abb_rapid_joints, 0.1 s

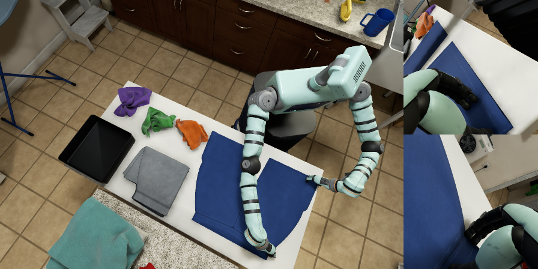R joints 79 38 -27 27 98 -71 -51, 751 -312 814, 22 -14 -97, 57 82 0, 38, tips 12 14 104, 17 64 105, 4 64 105. L joints 68 31 -43 87 128 -109 -29, 476 22 814, 0 0 -100, 56 83 0, 38, tips 13 -15 104, 18 -65 106, 4 -65 105. Torso joints 159. Base. Camera 605 -601 2014, -37 6 -93, 14 99 1
T_ROB_R: MoveAbsJ [79.0,38.1,-27.4,26.8,97.6,-71.5,-50.9], vmax, fine, tool0;
T_ROB_R: g_MoveTo 37.6;
T_ROB_R: Set_thumb [12.4,14.0,104.2];
T_ROB_R: Set_index [17.2,64.4,104.9];
T_ROB_R: Set_middle [3.6,64.1,104.8];
T_ROB_L: MoveAbsJ [68.2,30.7,-43.1,87.1,128.1,-109.0,-29.0], vmax, fine, tool0;
T_ROB_L: g_MoveTo 37.6;
T_ROB_L: Set_thumb [12.8,-14.5,104.5];
T_ROB_L: Set_index [17.7,-64.8,105.5];
T_ROB_L: Set_middle [3.5,-64.8,105.3];
Set_torso [158.6];
Set_base [0.0,0.0,0.0];

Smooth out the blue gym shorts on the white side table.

T_ROB_R: MoveAbsJ [79.2,37.9,-27.4,25.7,97.6,-71.5,-51.5], vmax, fine, tool0;
T_ROB_R: g_MoveTo 35.1;
T_ROB_R: Set_thumb [12.4,17.0,104.2];
T_ROB_R: Set_index [18.2,62.4,105.0];
T_ROB_R: Set_middle [3.6,62.1,104.8];
T_ROB_L: MoveAbsJ [68.3,30.5,-43.2,87.0,127.9,-108.9,-28.8], vmax, fine, tool0;
T_ROB_L: g_MoveTo 35.2;
T_ROB_L: Set_thumb [12.8,-16.5,104.5];
T_ROB_L: Set_index [17.7,-61.8,105.5];
T_ROB_L: Set_middle [3.5,-61.8,105.3];
Set_base [0.2,0.1,0.0];
